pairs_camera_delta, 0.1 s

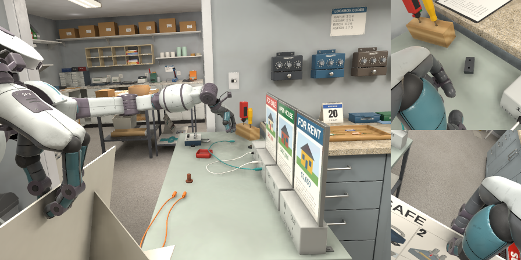R -203 101 399, -8 96 27, 98 12 -16, 0, tips 22 44 152, 29 61 154, 7 62 154. L 194 15 1447, 28 96 0, -40 11 -91, 12, tips 24 -35 133, 26 -81 135, 9 -54 93. Base. Camera 517, -5 -97 -25

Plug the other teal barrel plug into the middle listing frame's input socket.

R: position x=+0 y=-1 z=+0 rotation rx=-0.1 ry=+0.0 rz=+0.1 thumb thumb_x=+3 thumb_y=+29 thumb_z=-12 index index_x=-1 index_y=-20 index_z=-10 middle middle_x=+0 middle_y=-10 middle_z=-5 | L: position x=-7 y=-15 z=+55 rotation rx=+1.4 ry=+4.5 rz=+0.4 grip=+1 thumb thumb_x=-1 thumb_y=+0 thumb_z=+0 index index_x=+0 index_y=+0 index_z=+0 middle middle_x=+0 middle_y=+0 middle_z=+0
